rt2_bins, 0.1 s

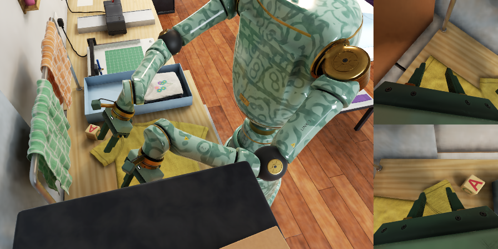R 677 -35 63, 61 6 -79, 9 -100 0, 50. L 658 175 68, 56 11 -82, 20 -98 0, 50. Base. Camera 678 562 795, -29 -57 -76, -90 44 1

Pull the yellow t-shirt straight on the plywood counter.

0 132 128 124 128 129 130 146 132 129 123 128 128 125 146 128 128 128
